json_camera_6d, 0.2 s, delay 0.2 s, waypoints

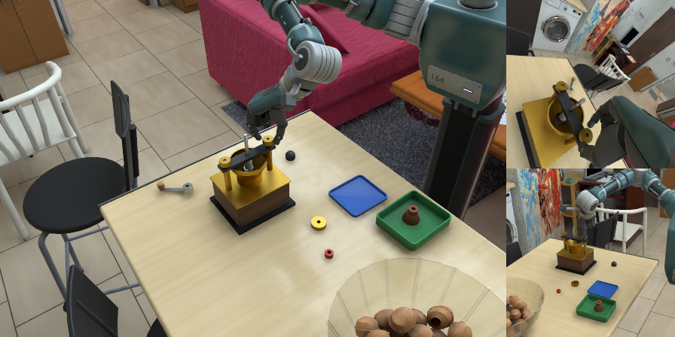R 31 -70 997, 7 73 68, -91 -23 34, 16, tips 16 25 124, 15 68 125, 6 45 63, -10 43 56, -22 41 51. Camera 796, -7 -74 -67
{"arm": {"position": [0.031, -0.070, 0.997], "rotation": [-0.404, 0.644, -0.650, -0.912, -0.228, 0.341], "gripper": 0.016, "thumb": [0.016, 0.025, 0.124], "index": [0.015, 0.068, 0.125], "middle": [0.006, 0.045, 0.063], "ring": [-0.010, 0.043, 0.056], "little": [-0.022, 0.041, 0.051]}}

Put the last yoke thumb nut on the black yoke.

{"arm": {"position": [0.031, -0.070, 0.997], "rotation": [0.435, 0.592, -0.679, -0.898, 0.346, -0.274], "gripper": 0.019, "thumb": [0.015, 0.024, 0.124], "index": [0.015, 0.071, 0.125], "middle": [0.006, 0.043, 0.074], "ring": [-0.010, 0.041, 0.065], "little": [-0.021, 0.039, 0.059]}}
